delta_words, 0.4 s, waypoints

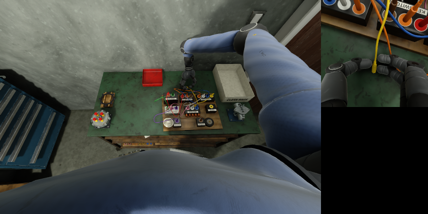R 244 898 659, 11 92 -38, -96 0 -28, 12, tips 0 -18 159, 15 17 160, -15 17 160. Base. Head 0 62. Camera 1738, 0 89 46, 100 0 0

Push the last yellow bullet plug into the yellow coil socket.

R right 0 close 12t500503500i500491500m500495500 B500500500
